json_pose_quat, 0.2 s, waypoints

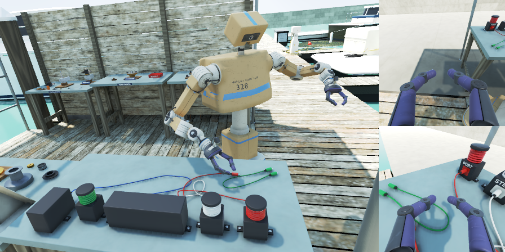R 410 -411 947, 86 20 -46, 23 -97 2, 22, tips 0 -20 146, 0 19 146. L 404 370 1069, 72 -51 -47, -58 -81 -1, 23, tips 0 20 146, 0 -19 146. Base. Camera 1090 -943 1562, -81 42 -41, 49 87 -8
{"right": {"position": [0.410, -0.411, 0.947], "rotation": [0.053, -0.849, -0.103, -0.515], "gripper": 0.022, "thumb": [0.000, -0.020, 0.146], "index": [0.000, 0.019, 0.146]}, "left": {"position": [0.404, 0.370, 1.069], "rotation": [0.155, 0.815, -0.264, 0.492], "gripper": 0.023, "thumb": [0.000, 0.020, 0.146], "index": [0.000, -0.019, 0.146]}, "base": [0.000, 0.000, 0.000]}

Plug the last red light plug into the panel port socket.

{"right": {"position": [0.328, -0.394, 0.927], "rotation": [0.153, -0.833, -0.292, -0.444], "gripper": 0.023, "thumb": [0.000, -0.021, 0.146]}, "left": {"position": [0.405, 0.370, 1.069], "rotation": [0.155, 0.816, -0.263, 0.491], "gripper": 0.021, "thumb": [0.000, 0.019, 0.146]}}
